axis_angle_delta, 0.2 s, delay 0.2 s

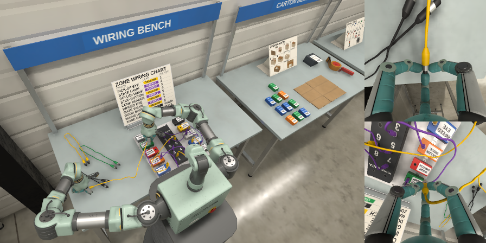R 463 -7 191, 0 0 -100, 1 100 0, 9, tips 0 -13 147, 11 6 147, -10 6 147. L 429 419 42, -1 -2 -100, -91 -42 1, 12, tips 0 16 132, 13 -8 132, -10 -6 131. Base. Camera -242 334 1332, 49 -40 -77, -54 -84 9

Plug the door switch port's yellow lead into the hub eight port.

right position: 0.5 -4.2 -5.5; gripper: 0.0; thumb: 0.0 1.2 -0.6; index: -1.6 -0.9 -0.9; middle: 1.6 -1.0 -1.0
left position: 1.6 -8.4 7.1; rotation: -0.99 0.00 0.14 13.9; gripper: 0.0; thumb: 0.0 -0.9 -0.6; index: -1.0 1.0 -0.9; middle: 0.6 0.4 -0.3
base: 0.0 0.0 0.0
